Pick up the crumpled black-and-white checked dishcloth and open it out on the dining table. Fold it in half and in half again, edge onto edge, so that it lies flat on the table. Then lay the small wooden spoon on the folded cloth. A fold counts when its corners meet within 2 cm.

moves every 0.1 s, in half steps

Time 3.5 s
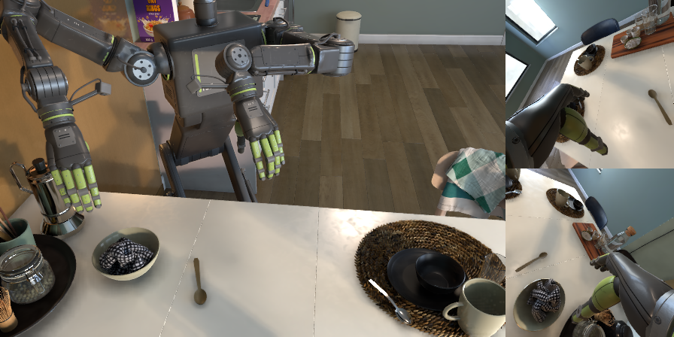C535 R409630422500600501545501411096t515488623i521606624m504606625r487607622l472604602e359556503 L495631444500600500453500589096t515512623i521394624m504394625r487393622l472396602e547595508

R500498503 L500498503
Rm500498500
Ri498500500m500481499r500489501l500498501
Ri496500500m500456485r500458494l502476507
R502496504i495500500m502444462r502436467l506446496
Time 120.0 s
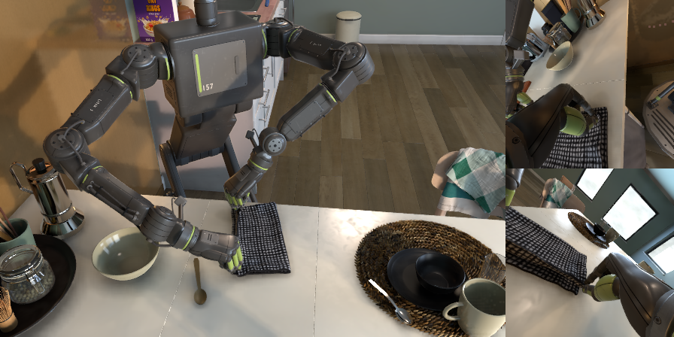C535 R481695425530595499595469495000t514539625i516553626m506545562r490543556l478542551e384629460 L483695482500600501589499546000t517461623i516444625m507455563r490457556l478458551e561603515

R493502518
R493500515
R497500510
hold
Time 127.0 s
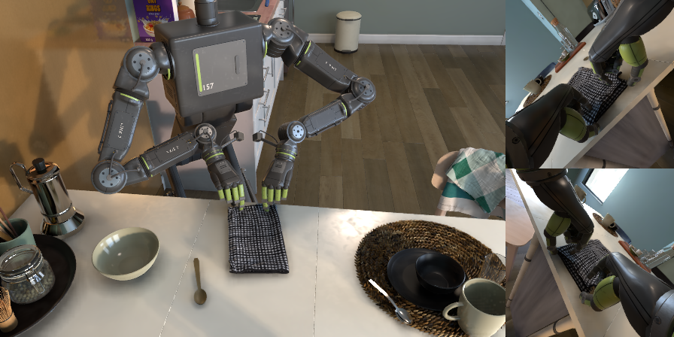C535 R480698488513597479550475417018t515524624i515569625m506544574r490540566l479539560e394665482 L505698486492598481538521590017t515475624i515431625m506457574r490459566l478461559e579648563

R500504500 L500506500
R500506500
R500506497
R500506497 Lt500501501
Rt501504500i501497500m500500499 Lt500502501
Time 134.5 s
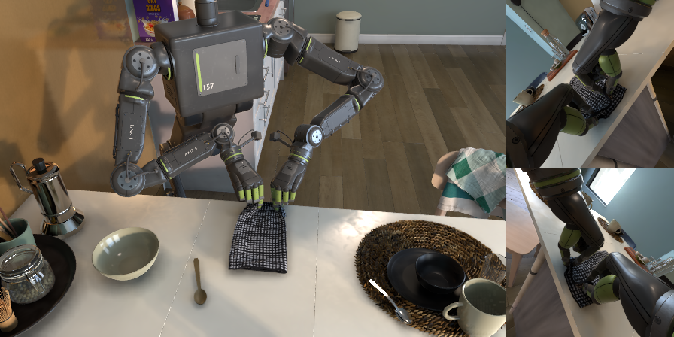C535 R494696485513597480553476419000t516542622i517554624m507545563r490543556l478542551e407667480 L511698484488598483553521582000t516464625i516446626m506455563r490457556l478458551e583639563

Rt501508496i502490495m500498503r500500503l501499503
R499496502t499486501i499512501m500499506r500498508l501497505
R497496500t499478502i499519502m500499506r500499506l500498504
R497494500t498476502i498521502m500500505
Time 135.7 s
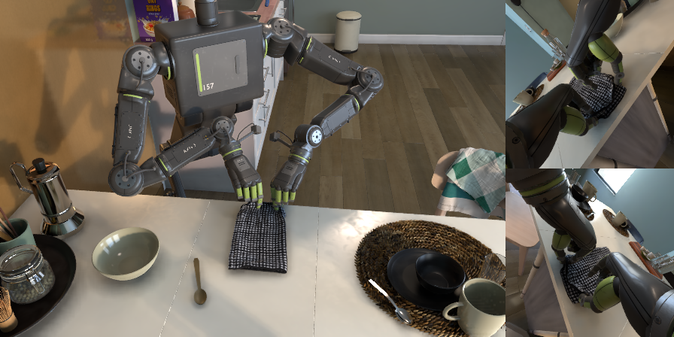C535 R492692485505599491554490417025t515519624i515574626m507544574r490540566l478539559e408665477 L511698484488598483553521582000t516464625i516446626m506455563r490457556l478458551e583639563

R499496502502500501500
hold
R499498502
hold
R496500502
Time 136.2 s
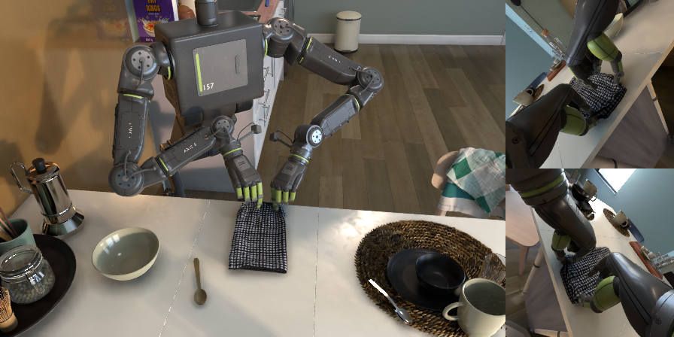C535 R492692485505600492554490417025t515519624i515574626m507544574r490540566l479539559e408665477 L511698484488598483553521582000t516464625i516446626m506455563r490457556l478458551e583639563

R486508507495500496500
R480518512491500495500
R484528510493500496500
R491532505497500497500
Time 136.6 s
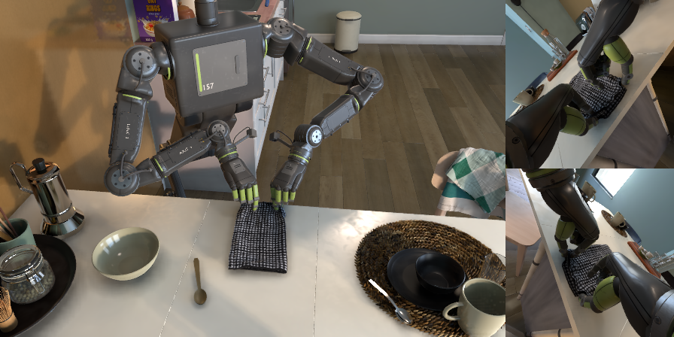C535 R489697487507599487554485417025t515519624i515574626m507544574r490540566l479539559e404666479 L511697484488598483553521582000t516464625i516446626m506455563r490457556l478458551e583639563

R496524502
R499514502
R500508500
R498508499
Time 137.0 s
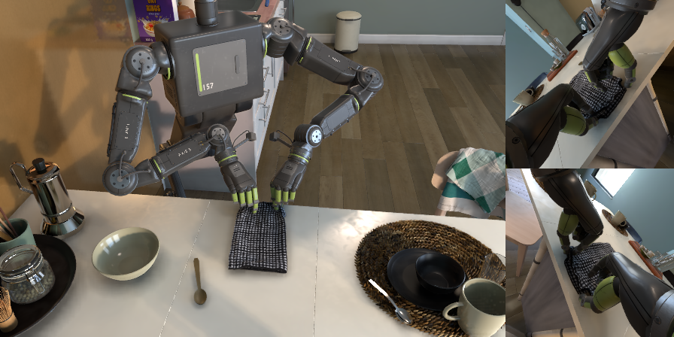C535 R489699487508599488554485417024t514520624i515574626m507544574r490540566l479539559e402666480 L511697484488598483553521582000t516464625i516446626m506455563r490457556l478458551e583639563

hold
R498506499t501500501
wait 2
R500506497t501504500i500494499
Rt501505500i500494500
R501504496i500494500
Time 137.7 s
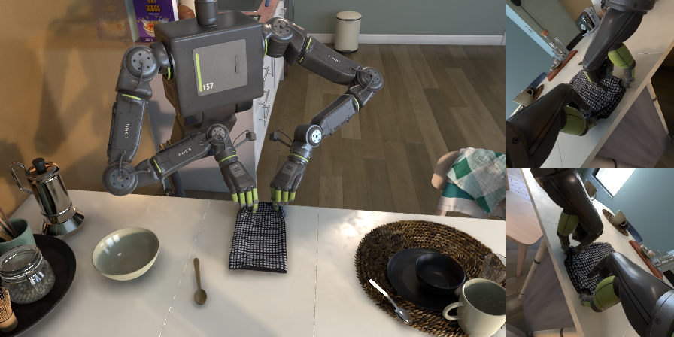C535 R489699487508599488554486417021t515522624i515570625m507544574r490540566l479539559e402666480 L511697484488598483553521582000t516464625i516446626m506455563r490457556l478458551e583639563

Rt500504500i500495500
R501504496t500504500i500494500
Rt500504500i500494500
R500504497t500504500i500494500
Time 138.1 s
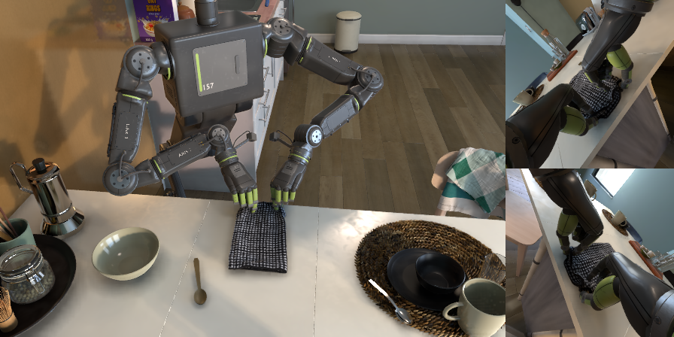C535 R489699486508599488554485417014t515526624i515564626m507544574r490540566l479539559e402666480 L511697484488598483553521582000t516464625i516446626m506455563r490457556l478458551e583639563

R501504496t500504500i501494500
Rt500504500i501494500
R500506497t500504500i501494500
R500506497t500504500i501493500
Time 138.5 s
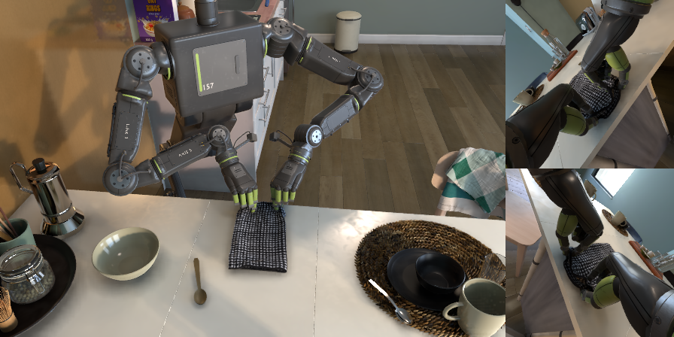C535 R489699486508599487554485417007t515529624i516558626m507544574r490540566l479539559e402666480 L511697484488598483553521582000t516464625i516446626m506455563r490457556l478458551e583639563

R500504497t500505500i501493499
R500506497t500505500i501492498
R500506497t500506500
Rt500507499i500498499
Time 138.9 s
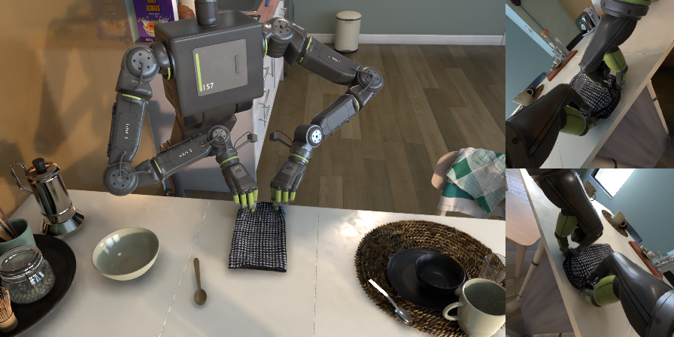C535 R490699485508599487554485417002t515532625i516554626m507544574r490540566l479539559e402666480 L511697484488598483553521582000t516464625i516446626m506455563r490457556l478458551e583639563

Rt500508499
Rt501510497i502491497
Rt502523491i504477490m500500497r500500498l500500498
Rt504535483i507465481r500500497
Rt505537481i508462477m500500497l501500497
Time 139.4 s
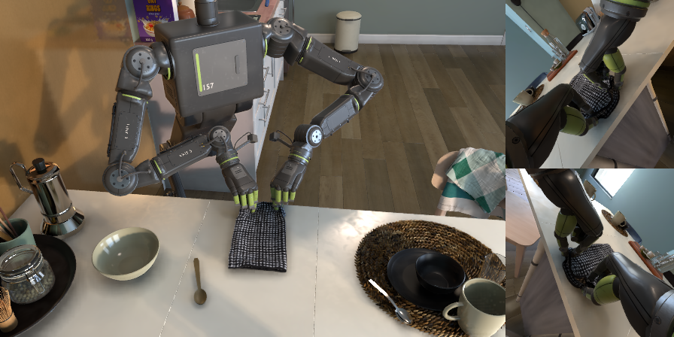C535 R490699485508599487554485417000t515536624i517554626m507544572r490540564l479539558e402666480 L511697484488598483553521582000t516464625i516446626m506455563r490457556l478458551e583639563

Rm500500497r500500497
Rm500500497r500500497l501501498
R497500500t505537481i508462477m500500497l500500498
R496492499m500500497r500500497l500500498 L498492499
R494482498m500500497l500500498 L498486499
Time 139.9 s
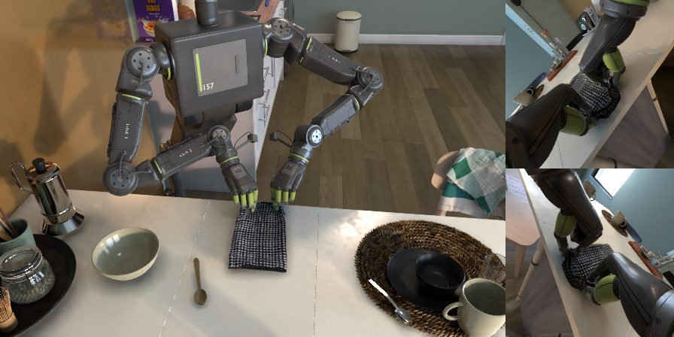C535 R490699485508599487554485417000t515538624i517551625m507544568r490540561l479540555e403666480 L511697484488598483553521582000t516464625i516446626m506455563r490457556l478458551e583639563

R493474496500498500500m500500497r500501497l500501498 L500480497
R492468494m500500497l500501498 L499476494
R489468491r500501498l500501498 L501474490
R491476492m500501498 L501480490
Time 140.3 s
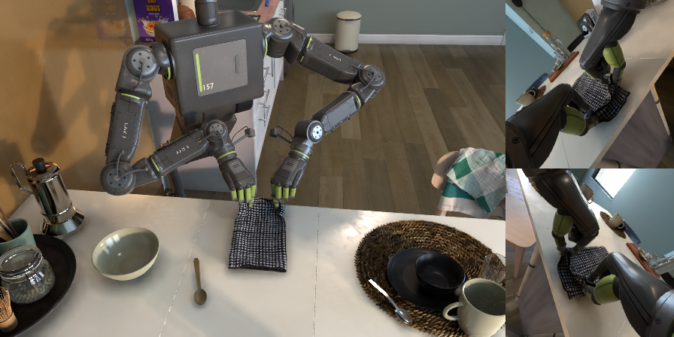C535 R488693483508599487555485418000t515538624i517551625m507544564r490541558l479541552e402664478 L511693482488598483553521582000t516464625i516446626m506455563r490457556l478458551e584637561

R495486496r499501499l500501499 L501488496
Rr499501499
hold
Rr500501499
R498494496r500502499 L498494496501498498500
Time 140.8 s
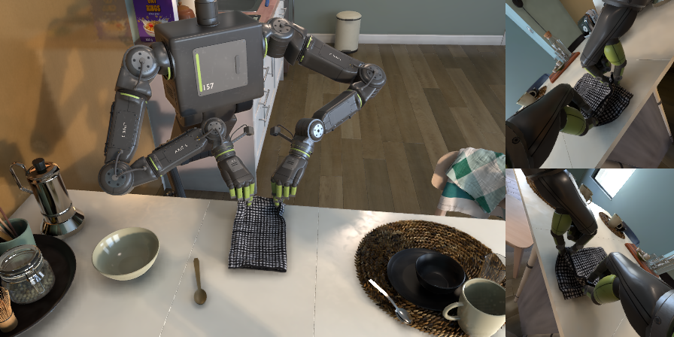C535 R488691482508599487555485418000t515538624i517551625m507545563r490542556l478542551e401664477 L512691481488598483553521582000t516464625i516446626m506455563r490457556l478458551e584636561

R496482483 L498482483
R494466466 L497466466503498497500
R494452448e493466468 L497452448503496497500
R495446434e488456461 L495446431503496497500
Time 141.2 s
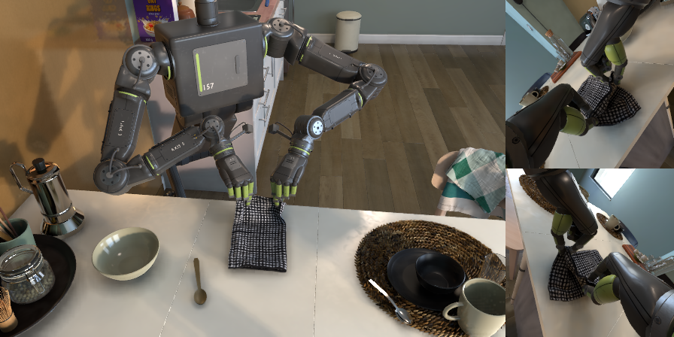C535 R487685475508599487555485418000t515538624i517551625m507545563r490543556l478542551e400659473 L511685474490598484552519584000t516464625i516446626m506455563r490457556l478458551e583633554

R494448420e481452463 L495450418
R495464412e475456471 L495464412501498498500
R495490410 L496490411
R495514415 L496514414
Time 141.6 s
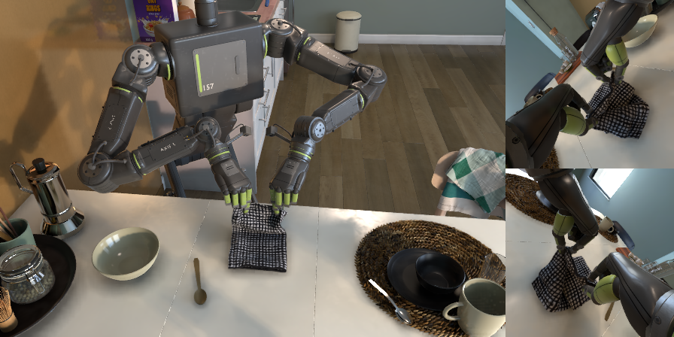C535 R487678457508599488555485417000t515538624i517551625m507545563r490543556l478542551e395650467 L510679456491599486550517585000t516464625i516446626m506455563r490457556l478458551e578628539

R495532425 L497534422
R496538442497500500500 L497540438
R498532459 L497534456e471498466
R499520476 L501520474e484488476
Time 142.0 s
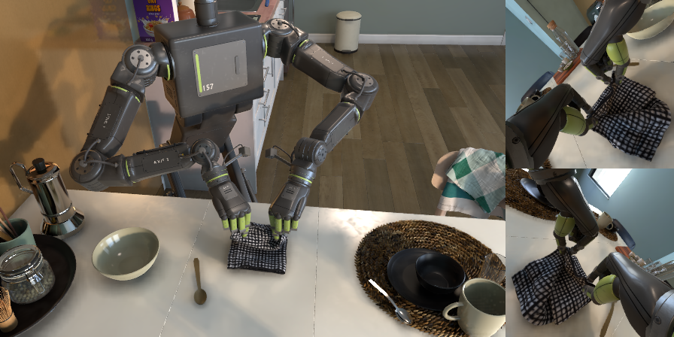C535 R486685443508599487555485418000t515538624i517551625m507545563r490543556l478542551e391649467 L510686441491599486551516585000t516464625i516446626m506455563r490457556l478458551e570629529

R499510492 Le493492489
L502500501
hold
hold
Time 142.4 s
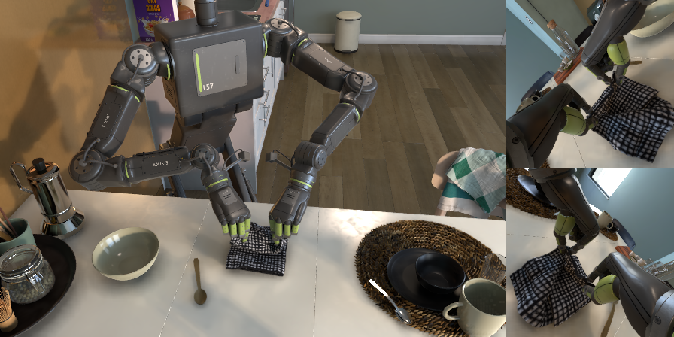C535 R486687442508599487555484418000t515538624i517551625m507545563r490543556l478542551e391649468 L510687440491599485550517585000t516464625i516446626m506455563r490457556l478458551e569628527

hold
hold
R500496503
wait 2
R500498503
hold
L502498501
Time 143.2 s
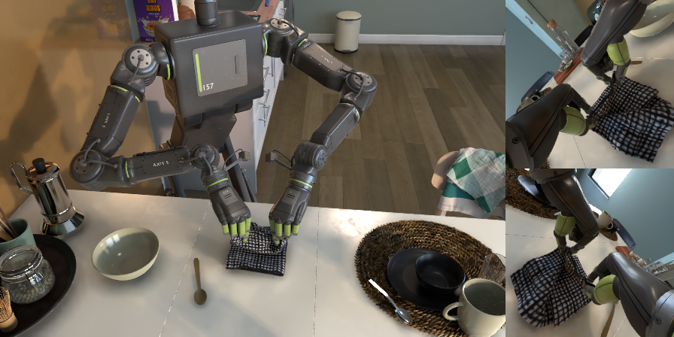C535 R486687442508599487555484418000t515538624i517551625m507545563r490543556l478542551e391649468 L510687440491599485550517585000t516464625i516446626m506455563r490457556l478458551e569628527

R498506496500502500500 L499504492500496500500
R496514486 L495510481500494500500
R495520478500504500500 L490516471500490500500
R495522475 L490518465500488500500
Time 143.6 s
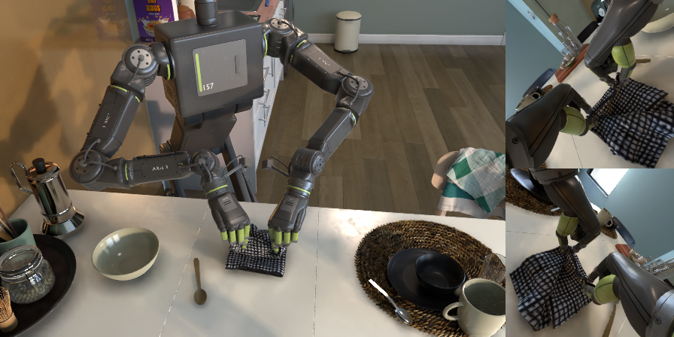C535 R485690438508599487553485416000t515538624i517551625m507545563r490543556l478542551e391649468 L509690435492599485545517587000t516464625i516446626m506455563r490457556l478458551e566630525

R497520479500502500500 L492518470500490500500
R497514485500502500500 L494512476500492500500
R498506493 L497506487
L500500497
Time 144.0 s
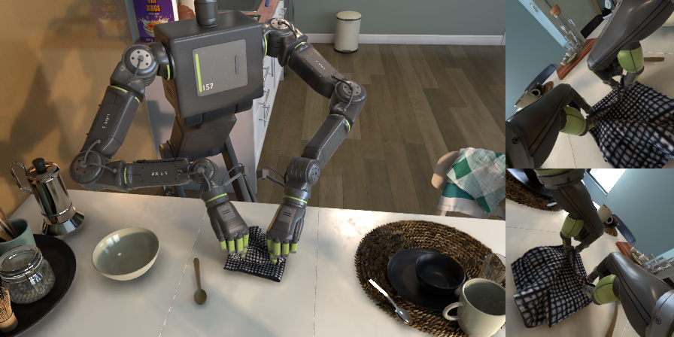C535 R484694435508599487552485416000t515538624i517551625m507545563r490543556l478542551e391650469 L508693430493599485541516590000t515464625i516446626m506455563r490457556l478458551e561632521

L500498503498500499500
R502498501
hold
Rt505534482i508464478 Lt505462480i508537478
Rt503526488i505474486m500500502r500499501l500500501 L500496503t503471486i506529484m500500502r500500502l500501501
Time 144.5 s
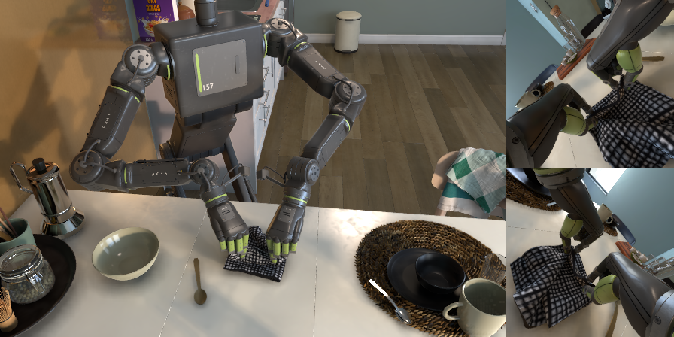C535 R485694435508599487552485416000t515538624i517551625m507545563r490543556l478542551e391650469 L508693430493599485541517590000t515464625i516446626m506455563r490457556l478458551e561632521

R500496503t501505497i501496497m500500506r500499503l501499504 Lt501492496i501505497m500502504r500501504l501503503
R500494503t500489500i498515500m500497509r500497508l501498507 L500494503t500509499i499487499m500501509r500502508l501502507
Rt500485501i498518500m499498508r500498505l500498504 L500494503t500513500i499484499m500501505r500501505l501501505
Rt501484501i498519499m500500502r500499503 L500494503t500515501i499483499m500500503l500500503
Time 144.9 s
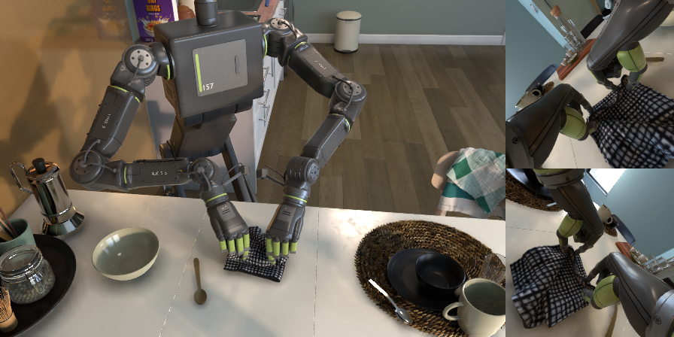C535 R485693435508599487552485416011t515528624i515565625m506543572r490541562l478540557e391650469 L508692430493599485541517589011t515472624i516435625m506457570r490459563l479461557e561632521

R500496503t500492501i499509500m500500502r500500502l500500502 L500494503t499508501i499491500m500500502r500500502l500500502
Rt500498500i500502500m500501502 Lt500502500i500498500
R502496501t500501500r500500502 L500494503t500499500i500502501m500500502r500500502
R502496501r500500502l501500501 L500494503m500500502r500500502l500500502
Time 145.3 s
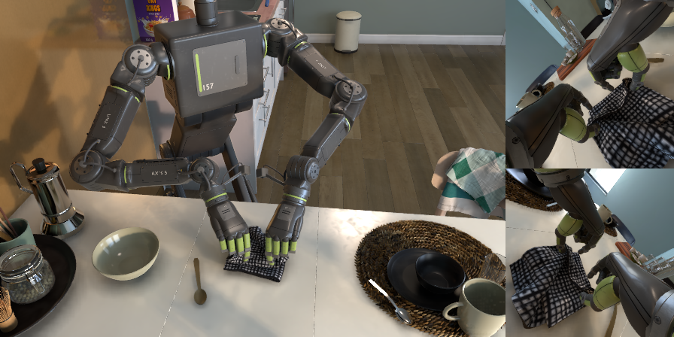C535 R485693435508599487552485416019t515524624i515570625m506543574r490541564l478540559e391650469 L508692430493599485541517589018t515476624i515430625m506457572r490459565l478461558e561632521

R502494501 L499494502m500500502
R498492493i500499500 L499492492r500501501
R494488482l500500501 L500488482
R492480475 L498480477
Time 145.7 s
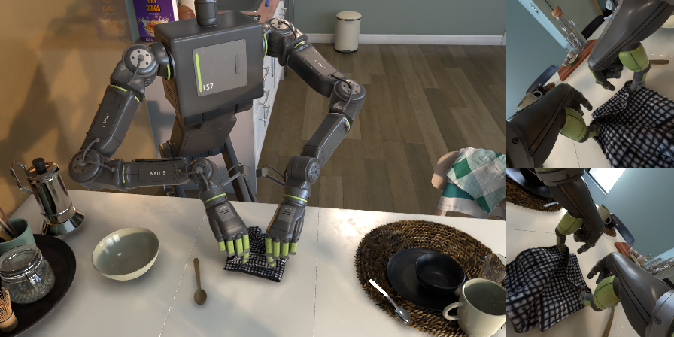C535 R484691432508599487552485416018t515524624i515570625m506544574r490541565l479539559e390649468 L507690427493599485541517590017t515476624i515430626m506457574r490460566l478461560e560631520

R492470478e493478486 L498472480
R489454488e492474485 L499456489
R487440497e489472485 L500444497
R490442502 L502446504
